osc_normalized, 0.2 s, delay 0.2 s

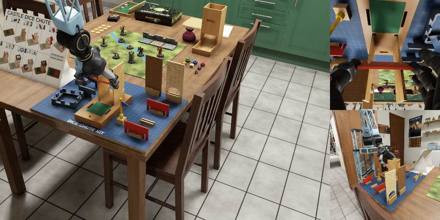R 614 -204 164, 53 -3 -85, 8 100 2, 98, tips 0 -61 175, 30 74 178, 0 60 180, -30 74 178. Base. Camera -424 -832 855, 78 27 -57, 35 -93 5

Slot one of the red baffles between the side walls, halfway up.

[0.029, -0.005, -0.015, 0.000, 0.000, 0.000, -0.10, 0.000, 0.000, 0.000, 0.000, 0.000, 0.000, 0.000, 0.000, 0.000, 0.000, 0.000, 0.000, 0.000, 0.000, 0.000]
